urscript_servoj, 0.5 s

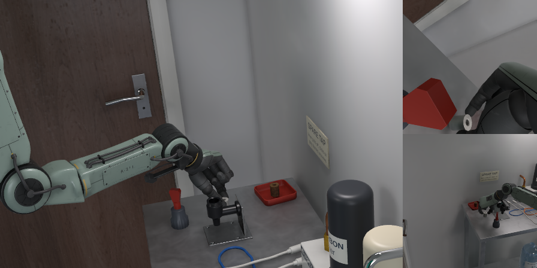R joints -30 -2 93 16 -51 -63, 506 285 37, 43 -9 -90, 20 98 0, 13, tips 19 33 149, 20 78 151, 8 53 90, -14 48 80. Torso joints 822. Camera 467 -1144 821, 1 92 -39, 99 -6 -12
servoj([-0.5175, -0.0272, 1.6318, 0.2864, -0.8863, -1.1003])
rq_move(226)
set_thumb([0.019, 0.033, 0.149])
set_index([0.020, 0.078, 0.151])
set_middle([0.008, 0.053, 0.090])
set_ring([-0.014, 0.048, 0.080])
set_torso([0.822])

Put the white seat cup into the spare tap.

rq_move(255)
set_thumb([0.020, 0.042, 0.147])
set_index([0.022, 0.068, 0.148])
set_middle([0.008, 0.052, 0.087])
set_ring([-0.014, 0.048, 0.078])
